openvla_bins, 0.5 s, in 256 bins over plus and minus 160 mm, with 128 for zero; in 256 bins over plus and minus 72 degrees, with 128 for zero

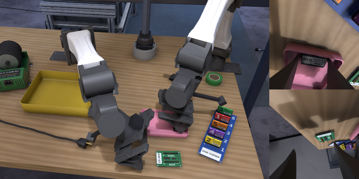R 17 174 693, 71 60 37, 18 -66 73, 75. L 145 107 819, -26 71 66, -6 67 -74, 57. Camera 644, 0 -74 -67

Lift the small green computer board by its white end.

128 128 128 128 128 128 255 128 128 128 128 128 128 125
